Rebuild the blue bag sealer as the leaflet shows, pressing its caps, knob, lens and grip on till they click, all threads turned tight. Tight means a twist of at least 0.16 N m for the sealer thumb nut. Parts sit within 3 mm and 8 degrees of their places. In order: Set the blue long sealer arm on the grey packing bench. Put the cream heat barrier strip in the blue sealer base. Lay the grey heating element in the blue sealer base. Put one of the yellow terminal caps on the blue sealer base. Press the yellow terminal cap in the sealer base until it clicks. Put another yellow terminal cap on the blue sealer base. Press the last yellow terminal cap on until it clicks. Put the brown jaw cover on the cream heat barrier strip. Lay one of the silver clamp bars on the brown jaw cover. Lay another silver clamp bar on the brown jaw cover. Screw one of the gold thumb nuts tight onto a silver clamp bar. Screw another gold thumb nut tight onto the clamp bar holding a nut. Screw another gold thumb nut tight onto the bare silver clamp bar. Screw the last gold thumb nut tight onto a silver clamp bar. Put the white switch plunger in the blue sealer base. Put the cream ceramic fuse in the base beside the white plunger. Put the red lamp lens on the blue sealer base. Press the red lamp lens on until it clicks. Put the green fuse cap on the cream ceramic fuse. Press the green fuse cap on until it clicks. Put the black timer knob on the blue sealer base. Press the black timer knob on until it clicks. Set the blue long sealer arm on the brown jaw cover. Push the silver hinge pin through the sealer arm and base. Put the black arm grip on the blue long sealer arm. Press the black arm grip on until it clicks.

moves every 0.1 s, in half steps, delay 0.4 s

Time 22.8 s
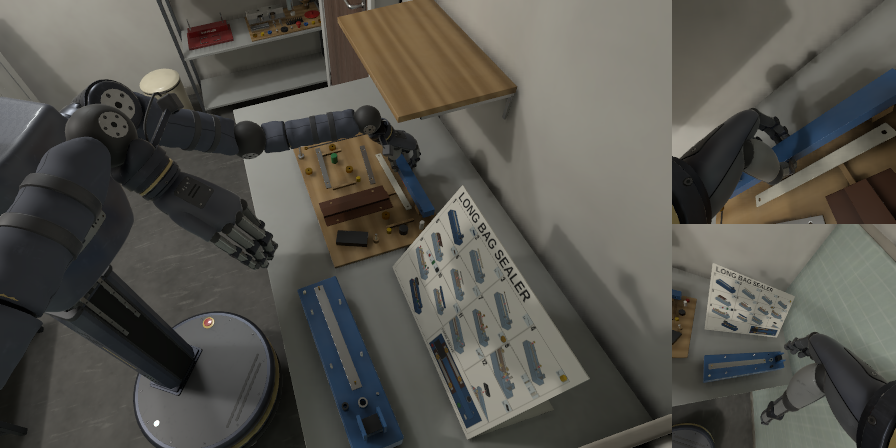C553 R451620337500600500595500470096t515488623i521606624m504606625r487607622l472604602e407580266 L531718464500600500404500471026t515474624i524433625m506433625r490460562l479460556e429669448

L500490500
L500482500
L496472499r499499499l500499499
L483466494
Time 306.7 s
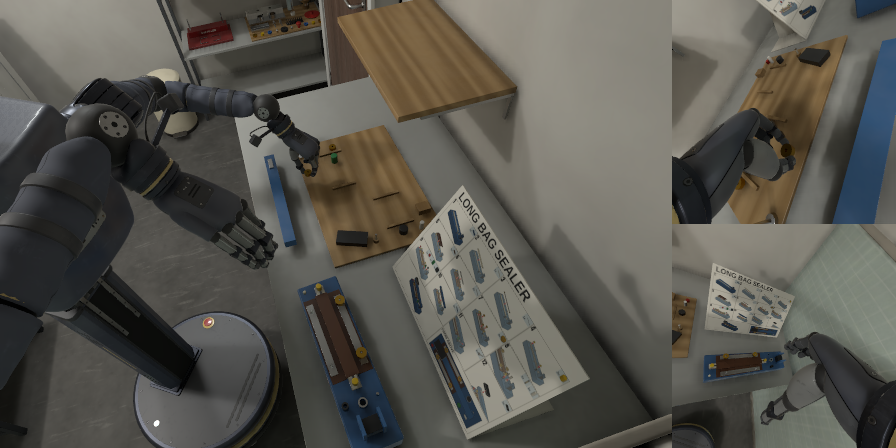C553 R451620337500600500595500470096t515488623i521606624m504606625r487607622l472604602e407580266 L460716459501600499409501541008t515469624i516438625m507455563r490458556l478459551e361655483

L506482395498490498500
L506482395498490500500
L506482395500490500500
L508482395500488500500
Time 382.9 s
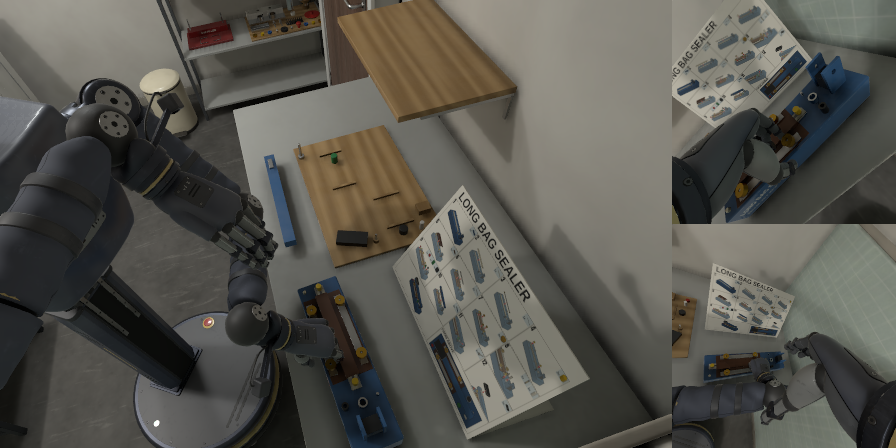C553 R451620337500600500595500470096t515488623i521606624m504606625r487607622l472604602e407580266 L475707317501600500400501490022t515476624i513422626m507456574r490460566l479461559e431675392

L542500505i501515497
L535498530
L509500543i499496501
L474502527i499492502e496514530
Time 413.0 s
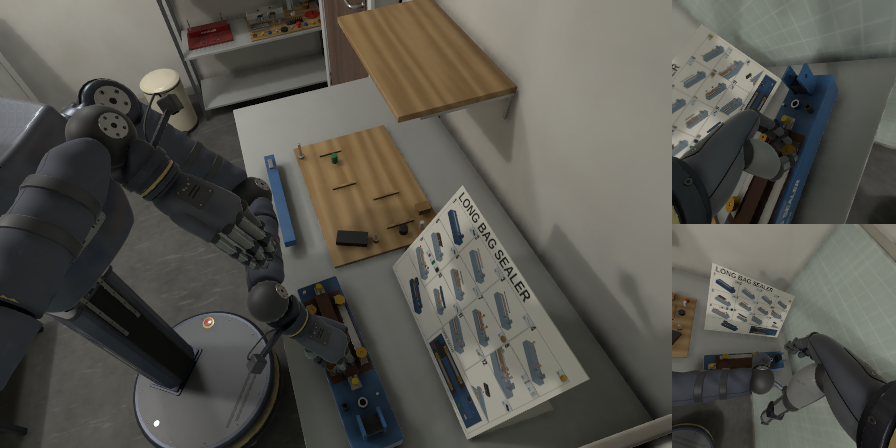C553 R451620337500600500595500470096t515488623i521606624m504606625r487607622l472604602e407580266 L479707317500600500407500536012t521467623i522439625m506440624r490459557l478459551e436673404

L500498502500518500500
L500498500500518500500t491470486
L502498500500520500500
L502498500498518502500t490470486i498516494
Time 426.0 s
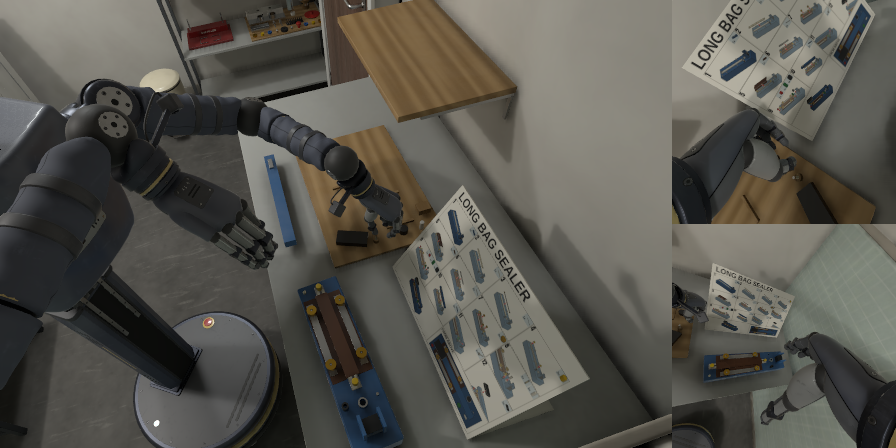C553 R451620337500600500595500470096t515488623i521606624m504606625r487607622l472604602e407580266 L514700398495600501404495526011t515472625i515435625m506456575r490460566l479461560e433656457

L568534537499494496500
L553536522501496494500
L535534510501498494500
L518528502
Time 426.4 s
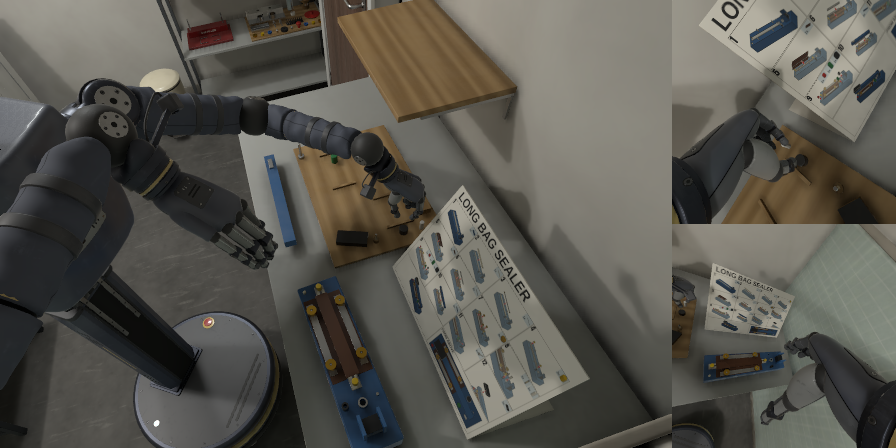C553 R451620337500600500595500470096t515488623i521606624m504606625r487607622l472604602e407580266 L531706411496600500402497520012t515472625i515435625m506456575r490460566l479461560e437656452

L506516499
hold
L500500500
hold
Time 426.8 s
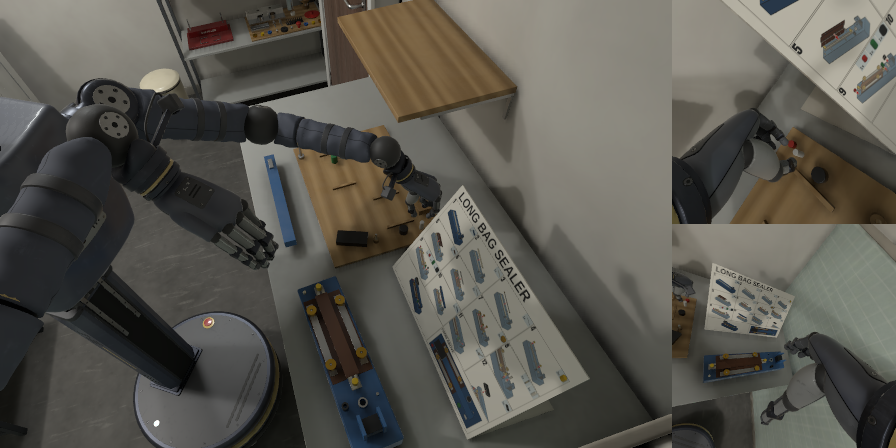C553 R451620337500600500595500470096t515488623i521606624m504606625r487607622l472604602e407580266 L539713414499600500402499518012t515472625i515435625m506456575r490460566l479461560e440657445

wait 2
L500506498
L500514498498498498500
L500524498
L500530500
L500524500
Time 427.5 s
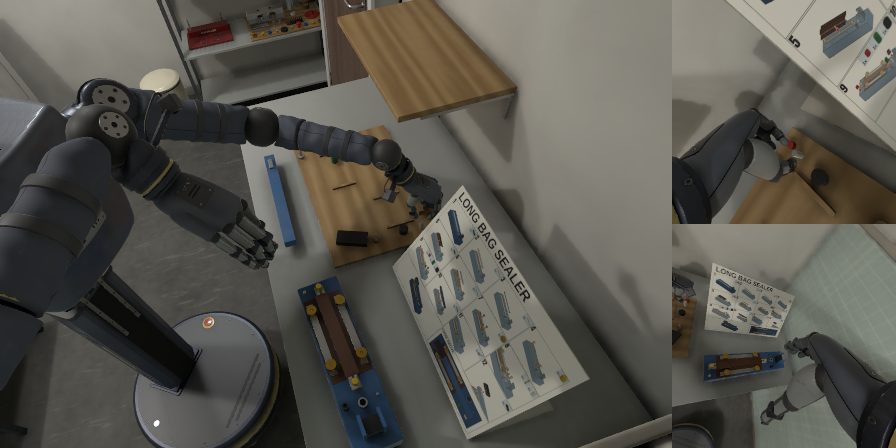C553 R451620337500600500595500470096t515488623i521606624m504606625r487607622l472604602e407580266 L539713414500600500402499518012t515472625i515435625m506456575r490460566l479461560e440657445

L500516500
hold
hold
hold
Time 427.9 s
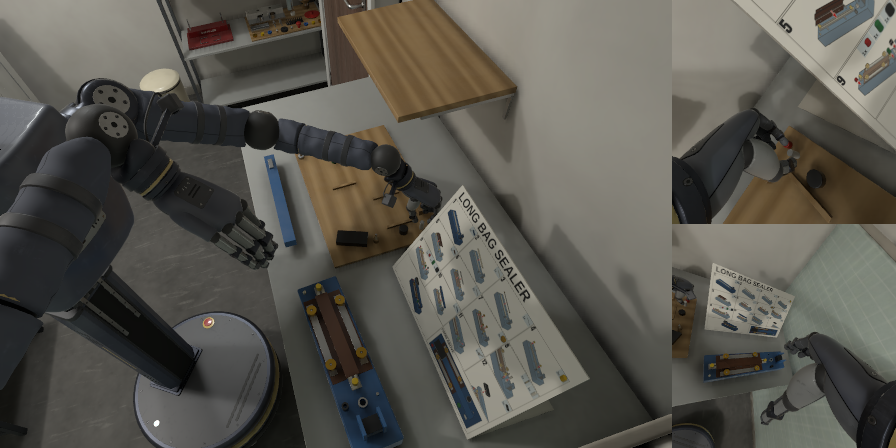C553 R451620337500600500595500470096t515488623i521606624m504606625r487607622l472604602e407580266 L539719414500600500401500517012t515472625i515435625m506456575r490460566l479461560e440659443

hold
hold
L498500502t499494500i500505500
L498500502502500500500
Lt500494500i501506500
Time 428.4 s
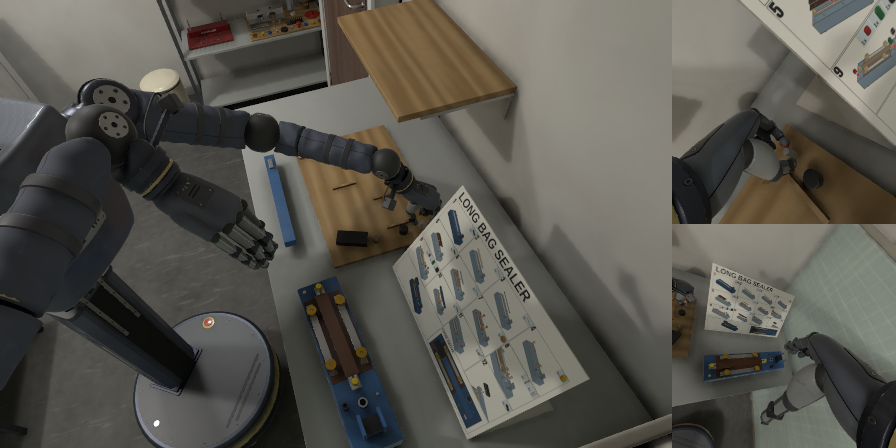C553 R451620337500600500595500470096t515488623i521606624m504606625r487607622l472604602e407580266 L540720414501600500401501517012t515472625i515435625m506456575r490460566l479461560e440659442

Lt501494500i501506500
Lt500494500i500505500
Lt500498499i500502499
Lt501494497i501506497m500500498r500500499l500500499
Lt501491496i502509496m500500497r500500497l501500497
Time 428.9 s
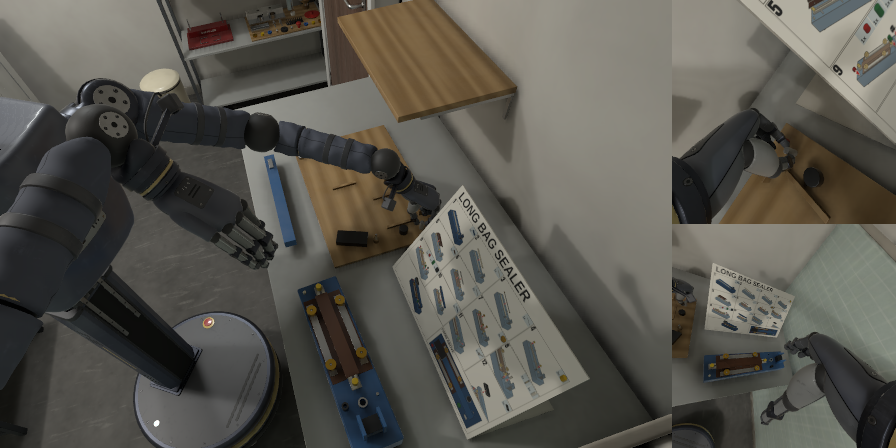C553 R451620337500600500595500470096t515488623i521606624m504606625r487607622l472604602e407580266 L539720414500600501401500517002t515466625i516441626m506456574r490460566l479461560e440659443

Lm500500497
Li501508498m500500497r500500497l501499497
Lm500500497r500500497
Lt501492498m500500497r500500497l500500498
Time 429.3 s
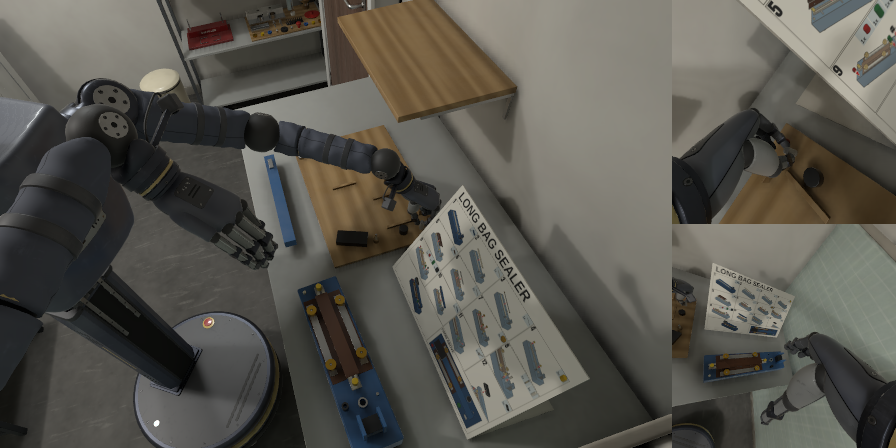C553 R451620337500600500595500470096t515488623i521606624m504606625r487607622l472604602e407580266 L539720414500600500401500517001t515465624i516442625m506456573r490460565l479461558e440659443

L500498500m500500497r500500497l500500498
L500490500
L496478499m500500497r500499497l500499498
L489464496500500502500
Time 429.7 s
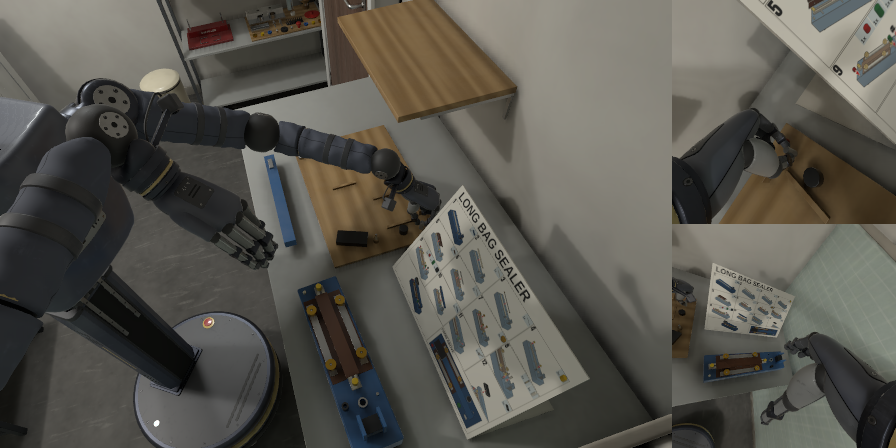C553 R451620337500600500595500470096t515488623i521606624m504606625r487607622l472604602e407580266 L539720414500600500401500517000t515464624i516442626m506456569r490460561l479460555e440659443

L475452491m500500497l500499498
L460446475500502502500m500500497r499499499
L445446460e481490539
L441450442e485492530
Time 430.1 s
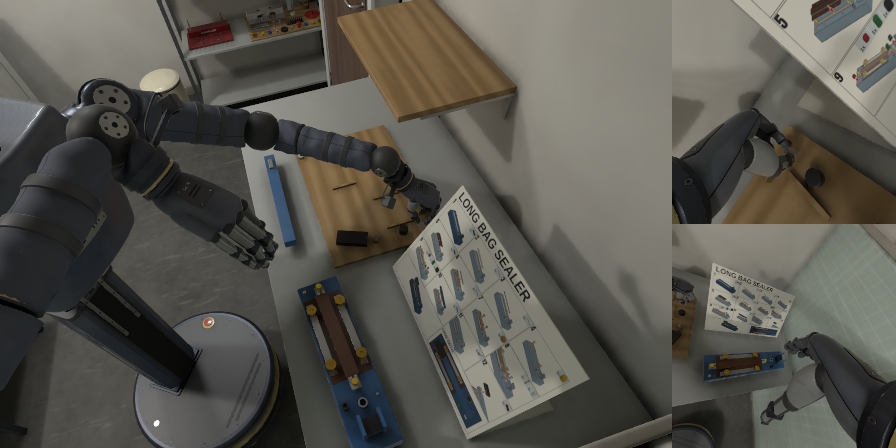C553 R451620337500600500595500470096t515488623i521606624m504606625r487607622l472604602e407580266 L538716414500600500401500517001t515465624i516442626m506456566r490459558l479460553e439658445

L441460430m500499499r500499499l500499499
L447470423500502502500
L456474421
L459480415
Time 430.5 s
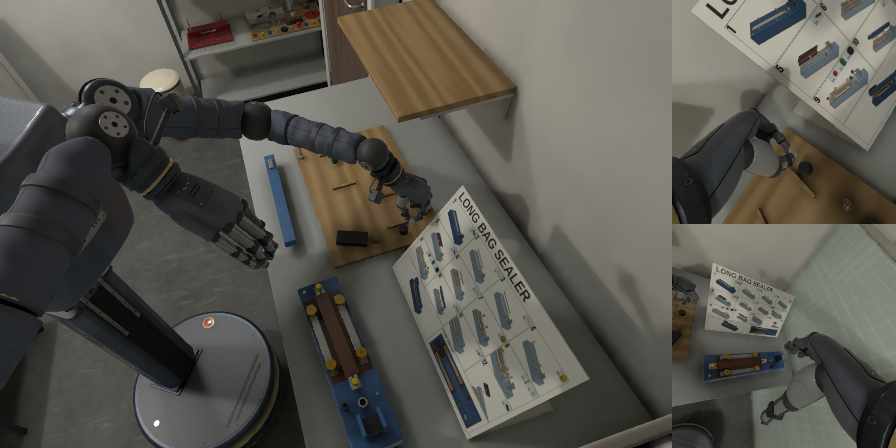C553 R451620337500600500595500470096t515488623i521606624m504606625r487607622l472604602e407580266 L530706408499600500402499518001t515465624i516442626m506456563r490459557l478459551e437657451

L460484408
L463486404
L466486403500502502500
L468490401
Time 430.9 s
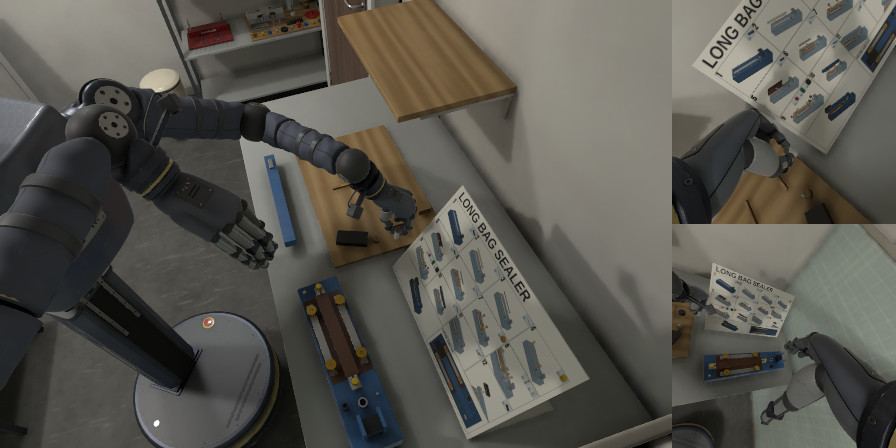C553 R451620337500600500595500470096t515488623i521606624m504606625r487607622l472604602e407580266 L518699389499600500402499518001t515465624i516442626m506455563r490458556l478458551e436659450

L470492400e523508431
L475494398e522504427
L476494401
L477496399
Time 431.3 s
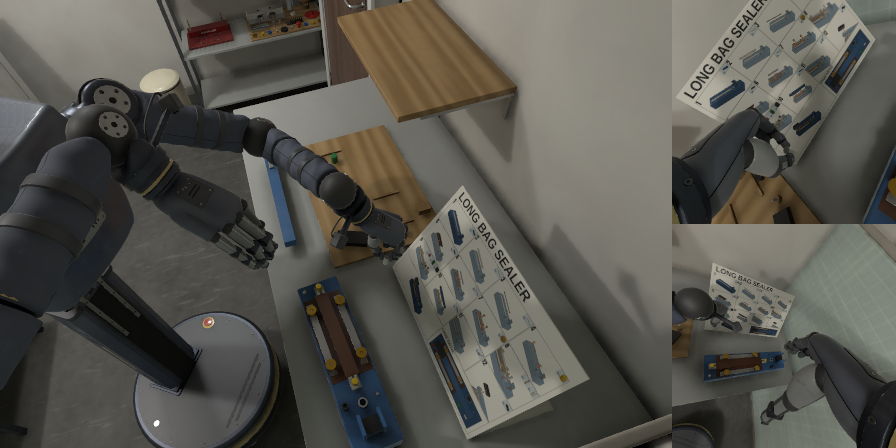C553 R451620337500600500595500470096t515488623i521606624m504606625r487607622l472604602e407580266 L510696369498600500402498519001t515465624i516442626m506455563r490458556l478458551e440662438

L477496399
L479498397500498500500
L481500398
L481500398
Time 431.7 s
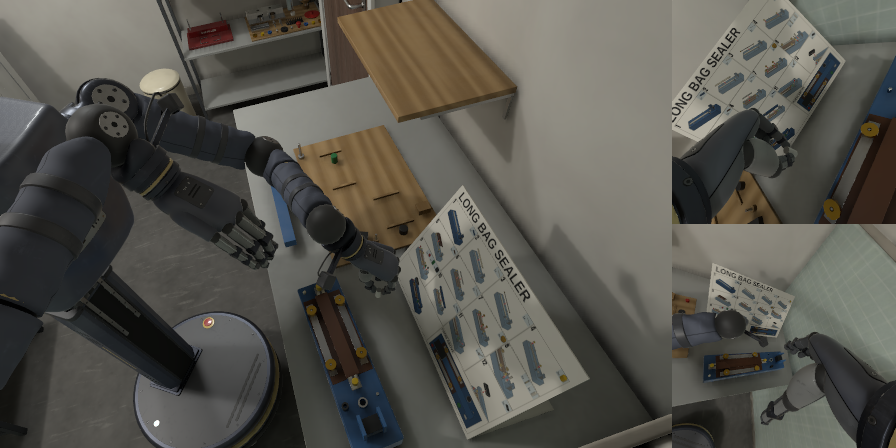C553 R451620337500600500595500470096t515488623i521606624m504606625r487607622l472604602e407580266 L505695347498600500402498519001t515465624i516442626m506455563r490458556l478458551e443664421

L481502400e500482414
L481506400
L482510404500498498500
L481514418498498498500e492474431
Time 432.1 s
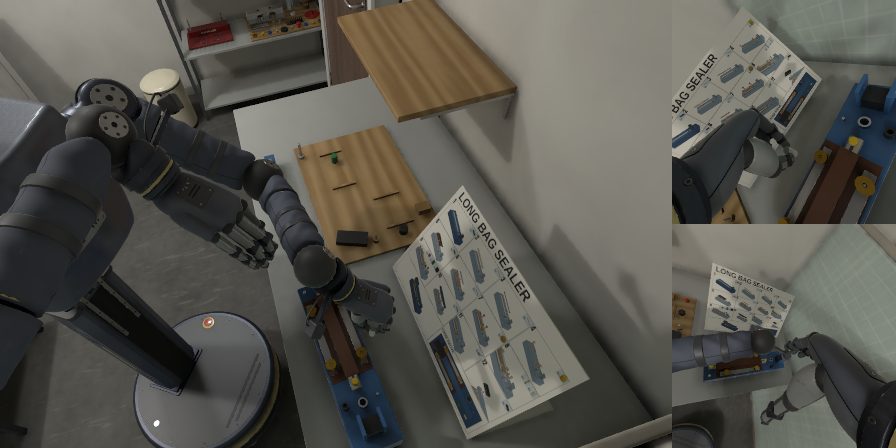C553 R451620337500600500595500470096t515488623i521606624m504606625r487607622l472604602e407580266 L501695325498600500402498518001t515465624i516442626m506455563r490458556l478458551e444663402

L485516435e502468453
L490520461498500498500e506474473
L492522480e503484486
L495514493e503492497
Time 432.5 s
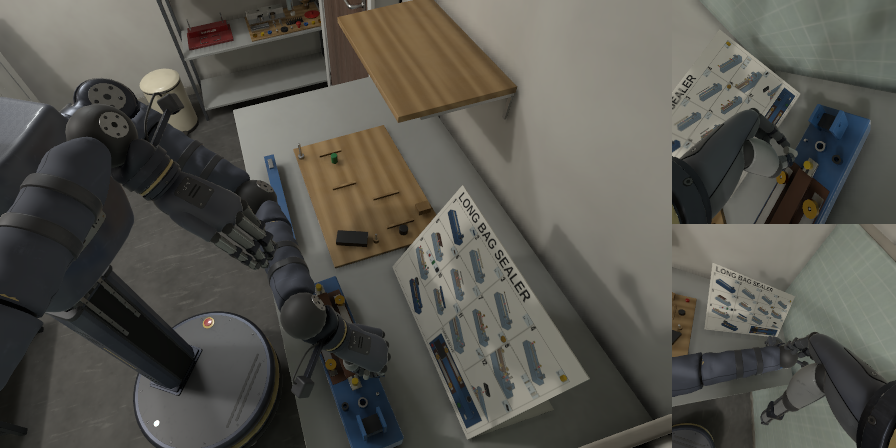C553 R451620337500600500595500470096t515488623i521606624m504606625r487607622l472604602e407580266 L497697305498600501402498518001t515465624i516442626m506455563r490458556l478458551e443658384

L498504498
hold
hold
hold
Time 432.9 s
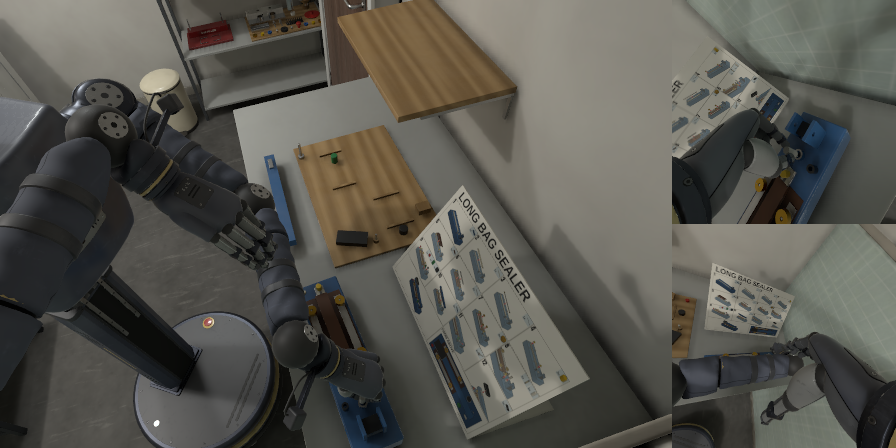C553 R451620337500600500595500470096t515488623i521606624m504606625r487607622l472604602e407580266 L495701299499600500402499518001t515465624i516442626m506455563r490458556l478458551e443653380

L500500500500500498500
L502504500
L502508502499500496500e505498505
L500508502e509492506
L500508500e505492503
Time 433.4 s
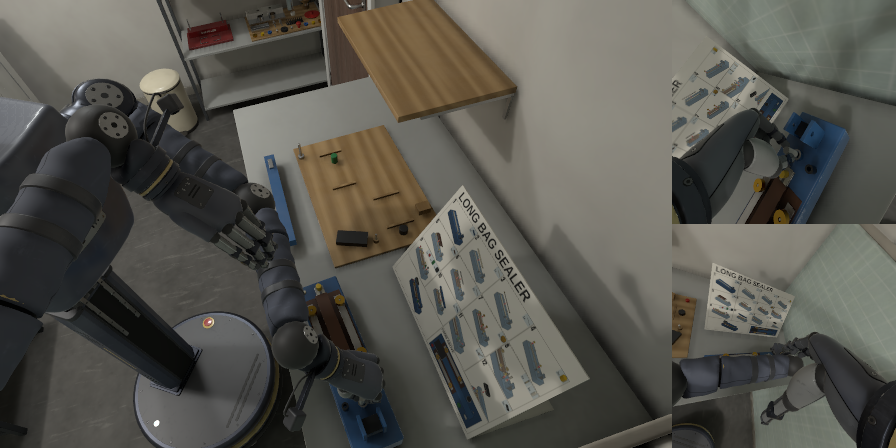C553 R451620337500600500595500470096t515488623i521606624m504606625r487607622l472604602e407580266 L495701299500600500402500518001t515465624i516442626m506455563r490458556l478458551e443653380

L500510500e504492499
L500510502e504494499
L500508500e504494499
L500508500e504492499
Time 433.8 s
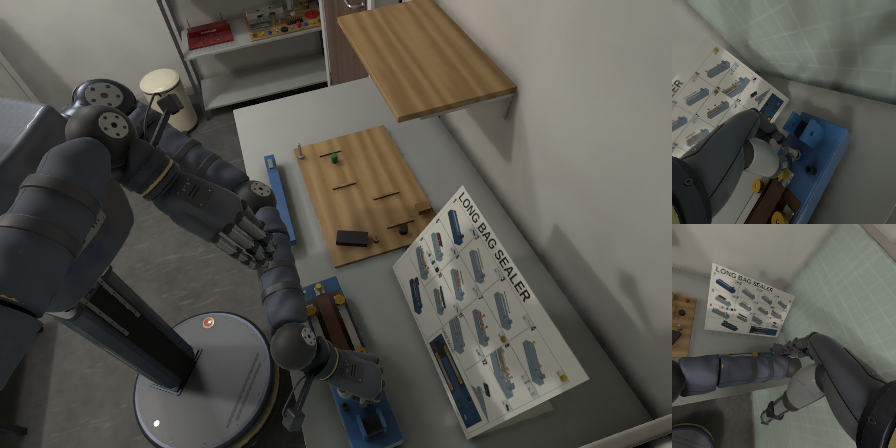C553 R451620337500600500595500470096t515488623i521606624m504606625r487607622l472604602e407580266 L495703299502600499402502517001t515465624i516442626m506455563r490458556l478458551e444652381

L500508500e504492499
L500508502e504494499
L500506500
hold
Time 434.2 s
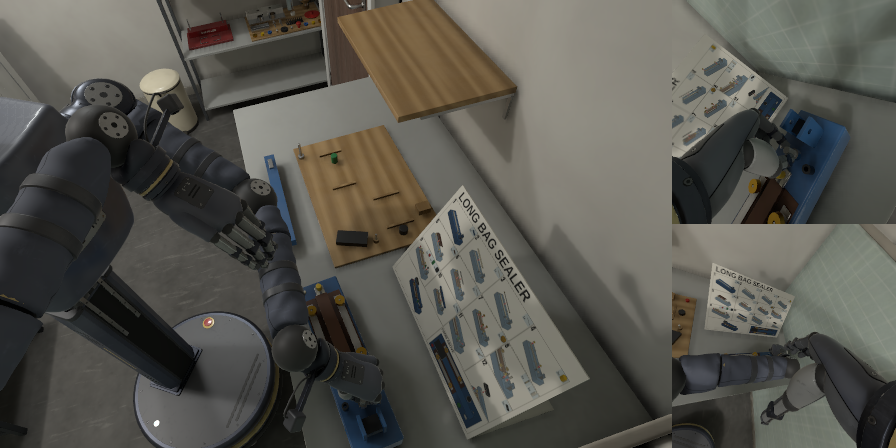C553 R451620337500600500595500470096t515488623i521606624m504606625r487607622l472604602e407580266 L495705299502600500402502518001t515465624i516442626m506455563r490458556l478458551e445651381

L500500500
hold
hold
L500498500t501496499i501504499
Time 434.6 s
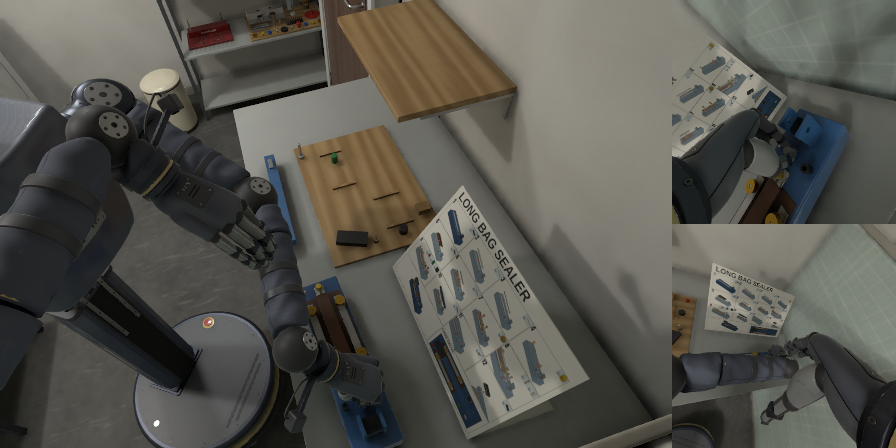C553 R451620337500600500595500470096t515488623i521606624m504606625r487607622l472604602e407580266 L495706299502600500402502517001t515465624i516443626m506455563r490458556l478458551e445650381

L500496500t500499500i500500501e506488499
Lt500502500i500499500e508484500
L500494500t500503500i500498499
L500486502t500504500i499497499
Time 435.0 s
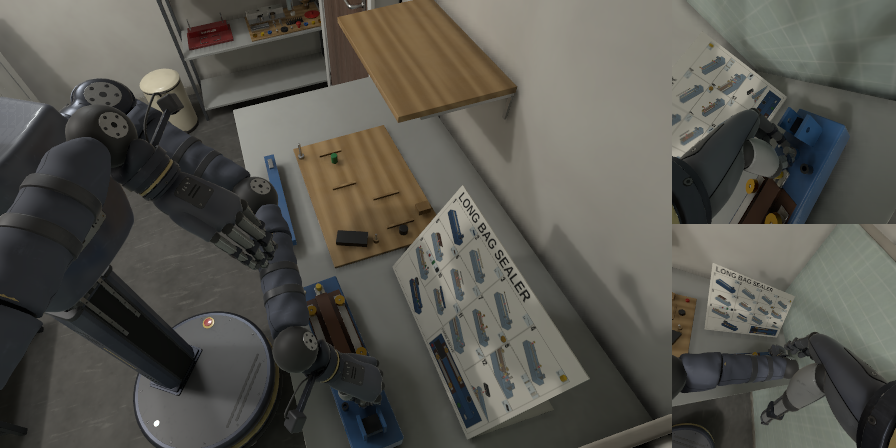C553 R451620337500600500595500470096t515488623i521606624m504606625r487607622l472604602e407580266 L495706299502600500402502518001t515465624i516442626m506455563r490458556l478458551e446650381

L501474504t500504500i499496500
L503466515t500502500i499496500m500501504r500500503l500502503
L507464534502500502500r500501504e523482538
L513478564m500501508r500502507l501502506e525492565
